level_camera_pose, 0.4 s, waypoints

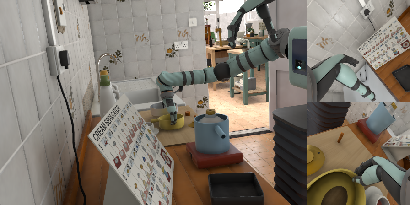R 46 449 1427, -4 97 25, 12 25 -96, 0, tips 13 34 105, 19 45 105, 5 45 105. L 219 52 716, 0 100 0, 99 0 12, 81, tips 13 10 103, 18 -89 104, 3 -90 105. Base. Camera 502, -2 23 97, 100 10 0
R512612607496597525512525404000t500500500i500500500m500500500 L555513429500600500599500512081t500500500i500500500m500500500 B500500500

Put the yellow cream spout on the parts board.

R512613607495597525512526404000t501514495i499495498m499493496
